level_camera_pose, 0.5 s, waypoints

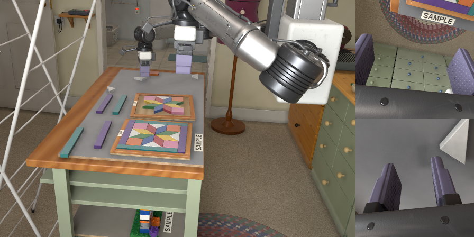R -130 499 1601, 1 100 -6, -19 6 98, 40. L 27 263 943, 0 100 0, 2 0 100, 94. Base. Camera 1419, 2 41 91, 100 -5 0
R467625650501600494481506598040 L507566486500600500502500600094 B500500500

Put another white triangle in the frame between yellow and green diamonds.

R462628661500600500476500597040
